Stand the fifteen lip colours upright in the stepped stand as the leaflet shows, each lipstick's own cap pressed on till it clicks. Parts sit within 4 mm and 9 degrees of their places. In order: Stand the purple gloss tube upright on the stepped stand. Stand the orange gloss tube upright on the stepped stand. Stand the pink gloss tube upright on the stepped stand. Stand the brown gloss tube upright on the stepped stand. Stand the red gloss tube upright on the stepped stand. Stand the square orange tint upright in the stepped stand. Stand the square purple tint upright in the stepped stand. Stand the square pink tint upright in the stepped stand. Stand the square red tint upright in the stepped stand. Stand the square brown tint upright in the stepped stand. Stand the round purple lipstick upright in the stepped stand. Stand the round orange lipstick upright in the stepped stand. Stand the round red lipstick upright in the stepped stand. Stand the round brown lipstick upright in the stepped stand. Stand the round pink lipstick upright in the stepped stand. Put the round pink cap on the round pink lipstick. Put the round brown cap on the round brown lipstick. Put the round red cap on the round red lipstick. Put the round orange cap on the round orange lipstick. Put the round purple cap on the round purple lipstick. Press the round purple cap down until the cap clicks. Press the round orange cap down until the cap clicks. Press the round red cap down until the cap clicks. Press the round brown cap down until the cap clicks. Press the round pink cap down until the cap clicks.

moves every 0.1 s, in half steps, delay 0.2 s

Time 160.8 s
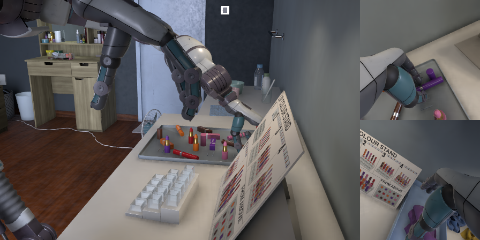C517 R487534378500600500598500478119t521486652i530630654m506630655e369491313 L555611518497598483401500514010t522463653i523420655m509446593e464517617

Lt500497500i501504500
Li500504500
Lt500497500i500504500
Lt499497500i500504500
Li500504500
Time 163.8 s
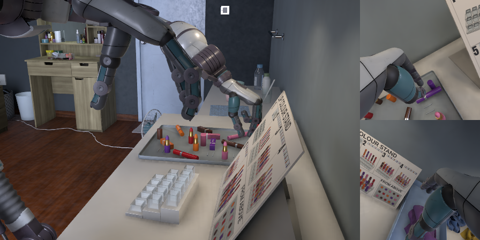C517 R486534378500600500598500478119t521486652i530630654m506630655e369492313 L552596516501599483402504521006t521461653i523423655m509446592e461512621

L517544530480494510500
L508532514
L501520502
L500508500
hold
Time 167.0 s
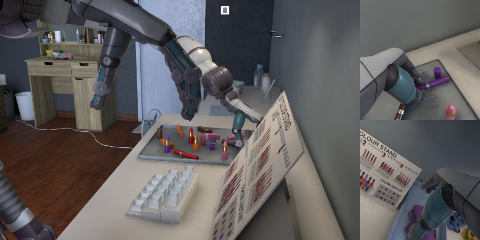C517 R487534378500600500598500478119t521486652i530630654m506630655e369492313 L556611522494595469401499517003t522458652i524424653m509446592e460516621

L500504500t499503501i499495501
L500506500t500499500i500500501m500500501
L500506500t501493498i501507499m500500496
L500500500t501491498i501509498
Lt499505501i499497501m500500502
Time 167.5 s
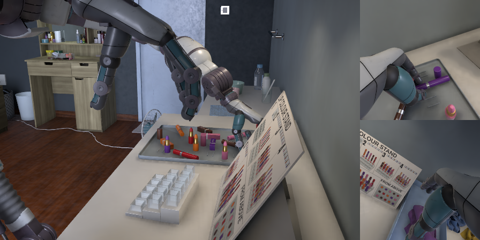C517 R486534378500600500598500478119t521486652i530630654m506630655e369492313 L556612522494595469401499517003t522458652i524424654m509446590e460517621

Lt499507501m500500503
Lt499508501i499495501
Lt500506501i500498500m500500502
Lt500504501i500501500
Li500501500
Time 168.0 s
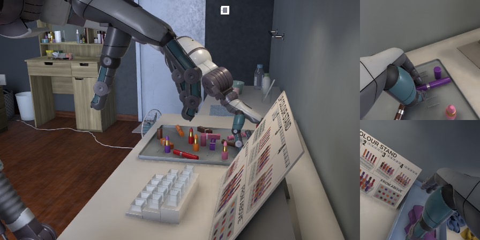C517 R487534378500600500598500478119t521486652i530630654m506630655e369492313 L556612522494595469401499517010t521464653i523421655m509446592e460517621

hold
Lt500498500i500502500
Lt500494500i500505500
hold
Lt500494500i501505500
Lt500494500i501505500
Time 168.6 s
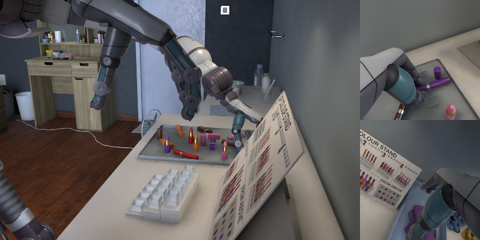C517 R486534378500600500598500478119t521486652i530630654m506630655e369492313 L556612522494595469401499517005t521461654i524425655m509446593e460517621

Lt500496500i500501500
Lt500495498i500503499m500500499
Lt501492497i501506498m500500497
L502500499t501490497i502510497m500501496
L500486500m500500496
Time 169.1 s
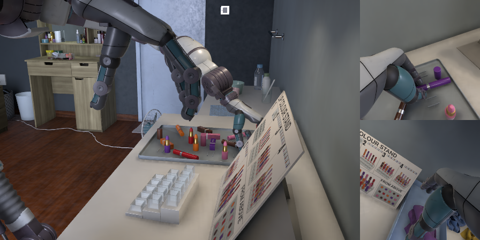C517 R487534378500600500598500478119t521486652i530630654m506630655e369492313 L556612522494595469401499517002t522459654i524427655m509446592e460517621

L499466498t500493498i501507498m500500496
L497440497t500495499i500505499m500500496
L490424488505504496500m500500496
L472422462517514487500
L453430439529524477500i501506498m500499497e508480498
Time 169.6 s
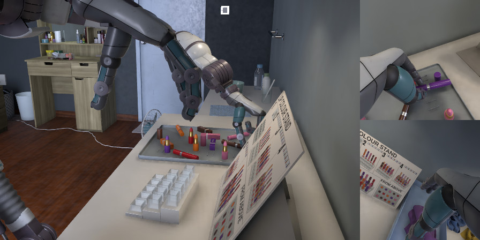C517 R487534378500600500598500478119t521486652i530630654m506630655e369492313 L555601522495595470402500517001t521459653i524427655m509446585e459513623

L439444420533530471500t501493498i501507497e519486486
L434452411535532471500t501492498i501508497m500499497e528492475
L428460405533530471500t502491497m500499497e537498464
L425458403533528471500t502490497i501509497m500499497e545500453
L423462404532528474500e550500445
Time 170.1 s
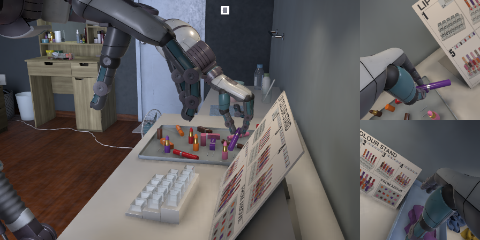C517 R487534378500600500598500478119t521486652i530630654m506630655e369492313 L541586503515599497411515543002t521458653i524428655m509445581e464510619

L423458404532528474500e556498435
L423460404532528474500m500500499e561498423
L423460404532528474500e564496412
L427464409534528473500e563492404
L431468414535530471500e561488396
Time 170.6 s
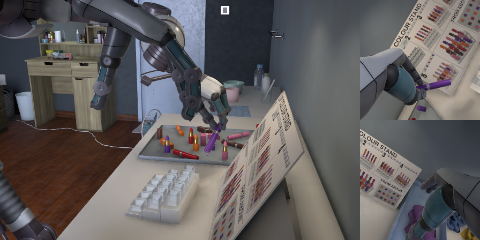C517 R487534378500600500598500478119t521486652i530630654m506630655e369492313 L522575479541590517430519569002t521458653i524428655m509444579e478510602

L435476423537530470500e555488398
L443492434534528473500e546492403
L461520453525522480500e528508427
L477546471517514487500t502493498i501506498e516520449
L490550488508508493500t502494499i501505499m500500501
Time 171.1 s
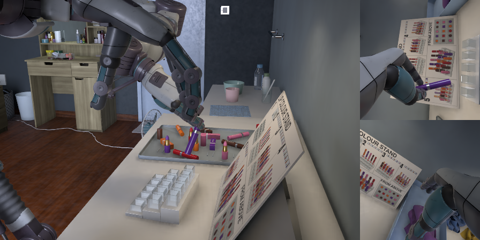C517 R487534378500600500598500478119t521486652i530630654m506630655e369492313 L509571461566570527454510588002t521458653i524428655m509444579e491509578

L495540497t502495499i501504499m500501502
L499522502m500501503
Lt501496499m500501503
L500500500m500500503
hold
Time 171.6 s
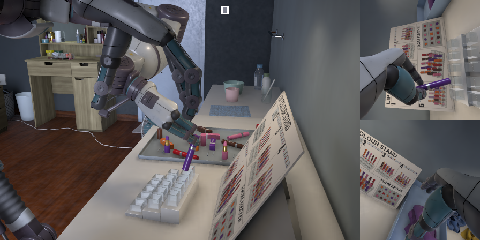C517 R487534378500600500598500478119t521486652i530630654m506630655e369492313 L507579459569567527457508590002t522458653i524427655m509445582e491513575

hold
L504504501497498505500
L506508500494498508500
L504508501
L501508502
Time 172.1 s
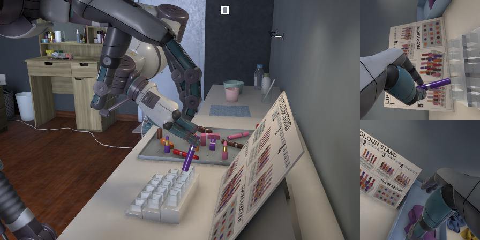C517 R487534378500600500598500478119t521486652i530630654m506630655e369492313 L508580459567570526456509589002t522459653i524427655m509445583e491513576

L503506503
L507504504
L512502505
L510502505
L502504501502500493500e503498491
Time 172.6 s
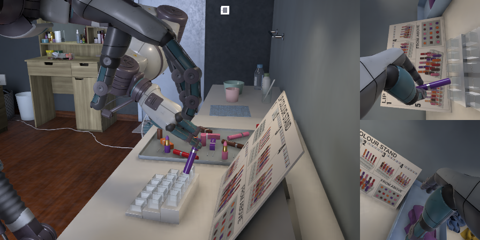C517 R487534378500600500598500478119t521486652i530630654m506630655e369492313 L509581460566570526456509589002t522459653i524427655m509445583e490514577

L493504496505500488500
L487504491507500488500t500494499i500506499
L487504491509500487500t500495499i500505499
L488504493508500485500
L488504495508500485500
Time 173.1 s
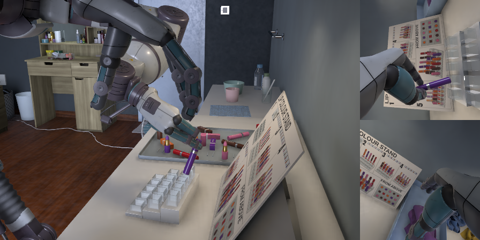C517 R487534378500600500598500478119t521486652i530630654m506630655e369492313 L508582459572563528457509590002t522459654i524428655m509445583e491515573

L488504493507500488500
L489504493507500488500i501505498
L488506493507500488500
L488506493507500488500t501495499
L489506493507500489500
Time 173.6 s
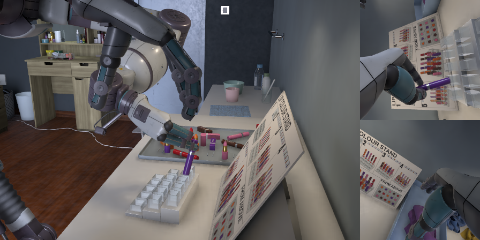C517 R487534378500600500598500478119t521486652i530630654m506630655e369492313 L505583458579552532458508590002t522459654i524428655m509445584e493519565

L489506493507500489500
L488506495505500490500e503506470
L488506495505500490500
L490508495505498490500
L490510495505498490500
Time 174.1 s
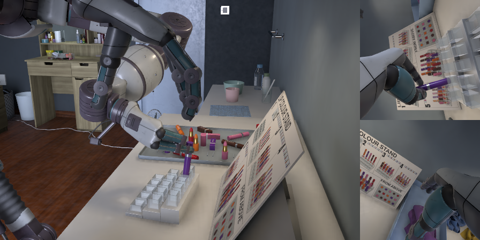C517 R487534378500600500598500478119t521486652i530630654m506630655e369492313 L503584456584543534459507591002t522459654i524428655m509445584e494521558

L492510494504500493500
L495510497503500495500
L498512499501500498500
L498512499501500498500
L498510501501500498500
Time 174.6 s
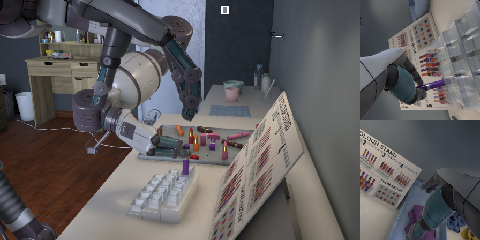C517 R487534378500600500598500478119t521486652i530630654m506630655e369492313 L501586455586537536459507591002t522459654i524428655m509445584e494524554

hold
L500500500
hold
Li500504499
Lt500498500i500502500
Lt500501500i500499500
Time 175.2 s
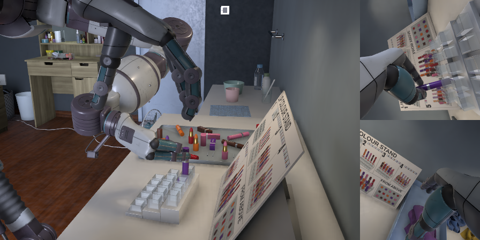C517 R487534378500600500598500478119t521486652i530630654m506630655e369492313 L501587455586536536459507591002t522459654i524428655m509445584e494525553

hold
Lt500501500
Lt500501500i500499500
Lt500502500i500498500
Lt500505500i499494500m500500502
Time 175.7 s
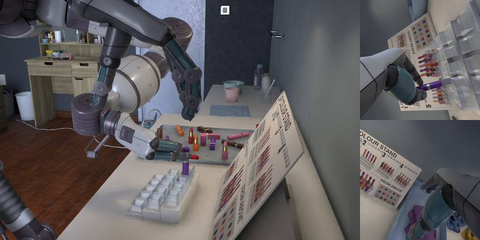C517 R487534378500600500598500478119t521486652i530630654m506630655e369492313 L501587455586536536459507591004t521460654i524427655m509445584e494525553

Lt500507500i499491500m500502504
Lt500506499i499492500m500502505
Lm500502505
Lm500500503
Lm500500503
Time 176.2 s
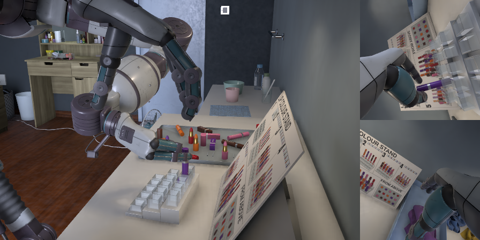C517 R487534378500600500598500478119t521486652i530630654m506630655e369492313 L501587455586536536459507591015t521467654i523418655m509447588e494525553

Lm500499502
L500502500
Lm499499502
hold
hold
hold
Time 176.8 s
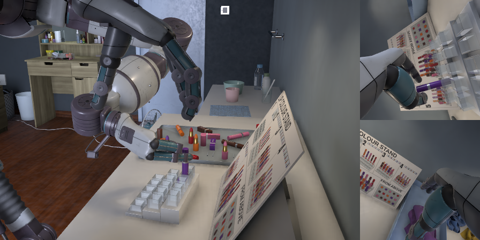C517 R487534378500600500598500478119t521486652i530630654m506630655e369492313 L501587455586536536459507591016t521468653i523416655m508446593e494525553

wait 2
L500488500
L501470502e507478502
L501450510503504503500e508456521
L501436525505508509500e506438548
L502446549510518520500e497420595
L501474575517530530500e479408640
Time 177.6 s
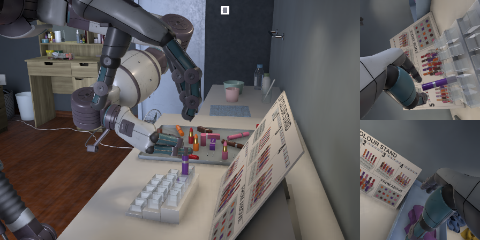C517 R487534378500600500598500478119t521486652i530630654m506630655e369492313 L501580457586536535461505592016t521468653i523416655m508446593e495517558

L502496591522536537500e458400667
L503506599523538541500e436398671
L503514608523538543500e419400668
L503518614521536544500e403414658
L503518614521534542500e395446644
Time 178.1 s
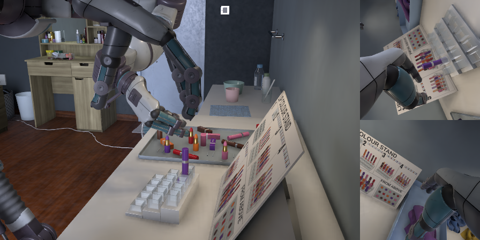C517 R487534378500600500598500478119t521486652i530630654m506630655e369492313 L501577477581556519490481598017t521468653i523416655m508446593e483493597

L503516610518532539500e398464620
L505516601517528535500e416474588
L508514589513524530500e430484565
L508514581514522527500e441502553
L507516579514522527500e449516545
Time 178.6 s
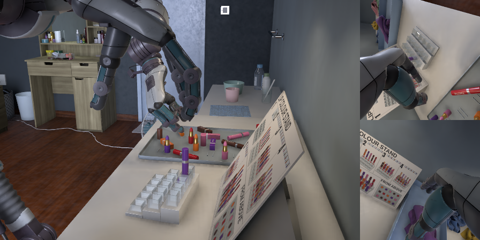C517 R486534378500600500598500478119t521486652i530630654m506630655e369492313 L500582504564576509526468591017t521468653i523416655m508446593e459483625

L505518586517524528500e453528539
L507518594517526530500e460522533
L506522605520528534500e476512518
L507522613522532537500e490502507
L507524613525536541500e510498493
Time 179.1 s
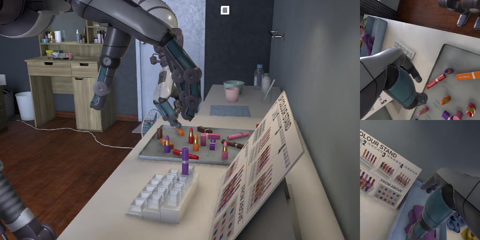C517 R487534378500600500598500478119t521486652i530630654m506630655e369492313 L501586526546589507553467578017t521468653i523416655m508446593e447488635

L509522608525538541500e526494482
L509522600525538541500e543494468
L509522593527536542500e551500462
L508524583527536542500e558514456
L506530575527538540500e560522451
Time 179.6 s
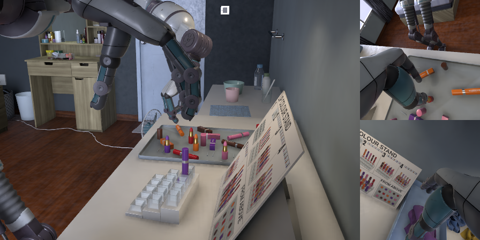C517 R487534378500600500598500478119t521486652i530630654m506630655e369492313 L501591554517598513585479549017t521468653i523416655m508446593e452488631

L504542561525532534500e561522446
L505552544520524525500e555520448
L501556525513514515500
L501548510
L501530504502502501500
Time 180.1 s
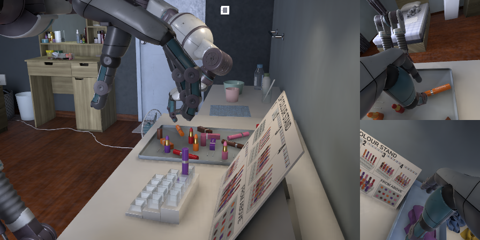C517 R487534378500600500598500478119t521486652i530630654m506630655e369492313 L501601570494596528598500522017t521468653i523416655m508446593e465493620

hold
L498502501502500499500
hold
hold
hold
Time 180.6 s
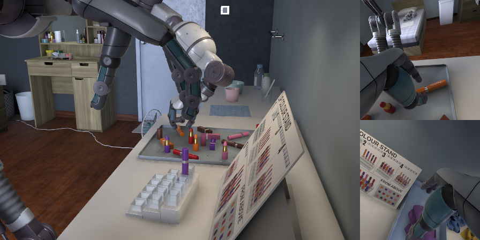C517 R487534378500600500598500478119t521486652i530630654m506630655e369492313 L501606571493595531598501521017t521468653i523416655m508446593e466495619

L500504500
L500508500
L500512500
L500512500
L500512500
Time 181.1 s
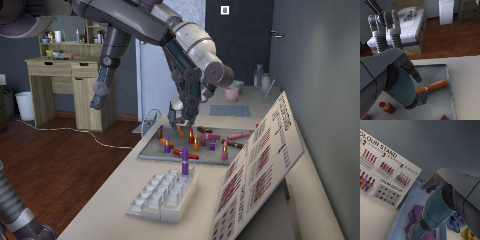C517 R487534378500600500598500478119t521486652i530630654m506630655e369492313 L501608571493595531598500521017t521468653i523416655m508446593e466496618

L500512500
L500512500
L500512500
L500512500
hold
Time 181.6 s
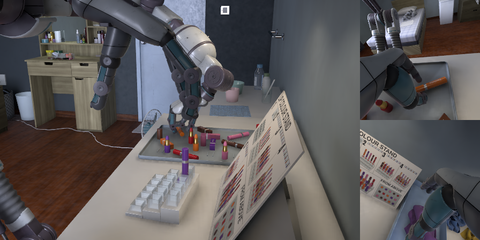C517 R487534378500600500598500478119t521486652i530630654m506630655e369492313 L501611571493595531598500521017t521468653i523416655m508446593e467497618

L500500500
hold
Lt500500501
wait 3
Lt500498500i500501500
Lt500495500i500504500
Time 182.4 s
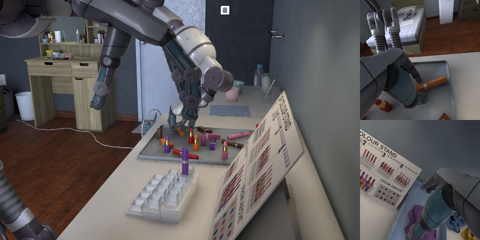C517 R487534378500600500598500478119t521486652i530630654m506630655e369492313 L501611571493595531598500521016t522468654i523416655m508446593e467498618

Lt500493500i500505500
Li500506500
Lt499493499i500506500
Lt499493499i500506500
Lt500494499i501506500
Lt500495500i501506500
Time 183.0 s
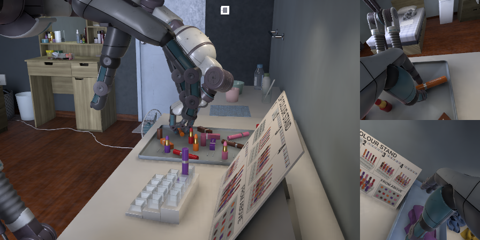C517 R487534378500600500598500478119t521486652i530630654m506630655e369492313 L501611571493595531598500521004t522460654i524424655m508446593e467498618

Lt500498499i501504499m500500499
Lt500494498i501506498m501500497
L500502500t500490496i501509496m501501496
L500492500t501490497m500500496
L500476500t501489497i502510497m500500496
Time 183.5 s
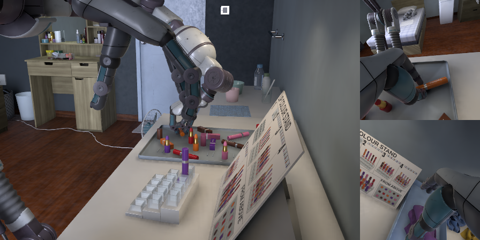C517 R487534378500600500598500478119t521486652i530630654m506630655e369492313 L501611571493595531598500521001t522458653i524427655m509446591e467498618

L501450496m500500496
L499428490498500499500m500500496
L497422463483500493500e471470529
L496430430466502483500i501510497m500500496e463472536
L492444404456504478500e462482534
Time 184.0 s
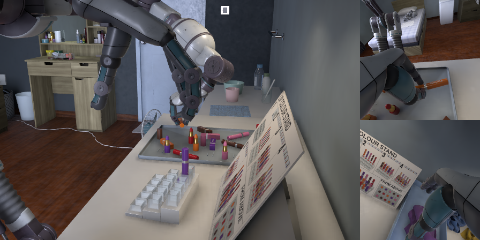C517 R487534378500600500598500478119t521486652i530630654m506630655e369492313 L501598568496596526598499521001t521458653i525427655m509446585e463493622

L493456392453504474500m500500496e467494529
L495466385453504476500e477502520
L494472381456504478500t502490498m500499498e488504510
L496470380458504479500e497500503
L494470381459504481500m500498499e499506502
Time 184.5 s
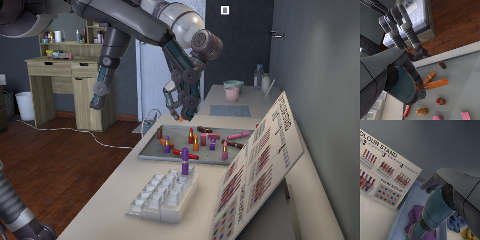C517 R487534378500600500598500478119t521486652i530630654m506630655e369492313 L500587538517598488597486520001t521458653i524427655m509446580e456491628

L493470379459504481500e502510499
L493472379458502479500e507512494
L496472380458504479500e512512490
L496474380458504479500e515516487
L498474380456504478500e516520485
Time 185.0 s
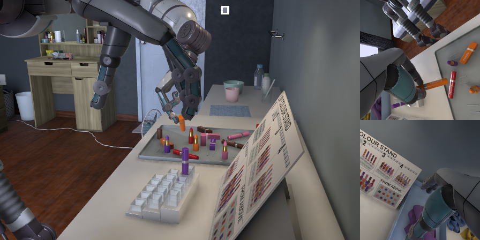C517 R486534378500600500598500478119t521486652i530630654m506630655e369492313 L500579506533584456594476524002t521457653i524427655m509444579e459492626

L495476378451504475500e514530485
L495482385448504474500e511544488
L493488393446504472500e507560488
L495512414453504474500e504572486
L497540440465504481500e500578487
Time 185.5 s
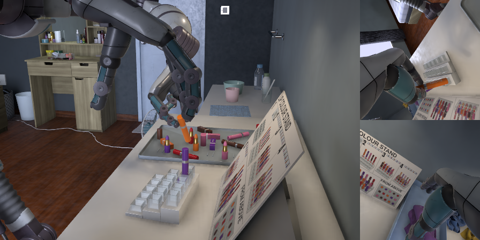C517 R487534378500600500598500478119t521486652i530630654m506630655e369492313 L500572474546551427589468533002t521457653i524427655m509444579e463501621

L499554469478502488500e497570489
L500550487t503491497
L499534496
Lt503492498i501509498
Lt501495499i500506499
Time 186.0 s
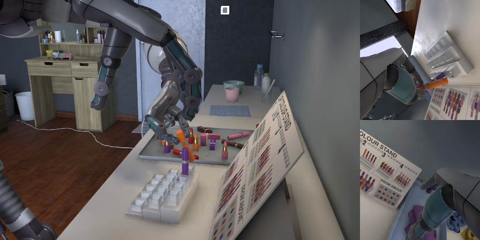C517 R487534378500600500598500478119t521486652i530630654m506630655e369492313 L499581465549533419586465537002t522458653i524427655m509444579e464514618

Lt501496499i500505499m500501502
Lm500501503
L501504502m500501504
L498508501501500498500
L498512501501500496500
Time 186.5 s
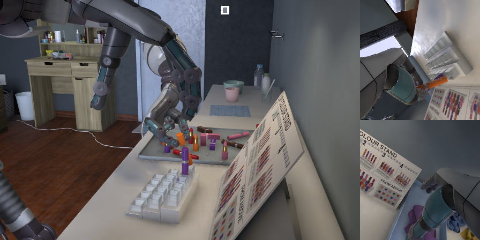C517 R487534378500600500598500478119t521486652i530630654m506630655e369492313 L499581465549533419586465538002t523458654i524427656m509445582e463515618

L498512499502502493500
L496510499e498510499
L493504496e496514499
L490504495e498512501
L490502495
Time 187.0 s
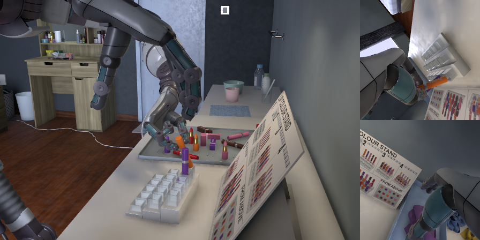C517 R487534378500600500598500478119t521486652i530630654m506630655e369491313 L498584465549532419585462536002t523458654i524427656m509445583e463517618

L495504497499500504500
L504500501495500510500
L509502503492500515500
L511504507490500516500t501494498i501505498
L511502507492500515500t501495499
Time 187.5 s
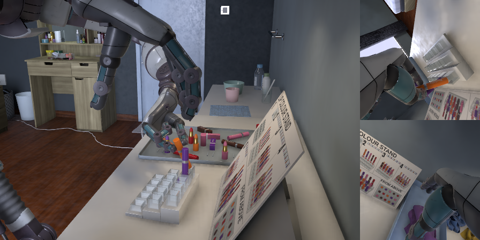C517 R487534378500600500598500478119t521486652i530630654m506630655e369492313 L498584464547533418587468538002t522458653i524427656m509445583e462521618

L511502507492500515500e482534503
L512500505491500513500e482536501
L512502505491500513500e484534501
L512502505491500513500e487530500
L510504505493500512500e487530500
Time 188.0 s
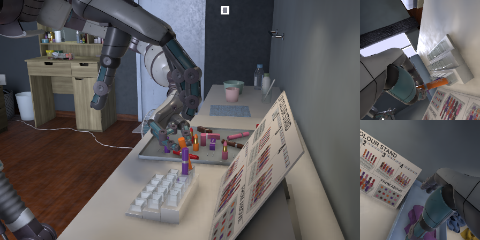C517 R487534378500600500598500478119t521486652i530630654m506630655e369492313 L501585466543533416590482539002t522459654i524427655m509445583e458529619

L510504505493500511500e487530498
L510504505493498511500e487528498
L510506505493498511500e487528498
L511506507495500510500e486530496
L510506505494500508500e488528495
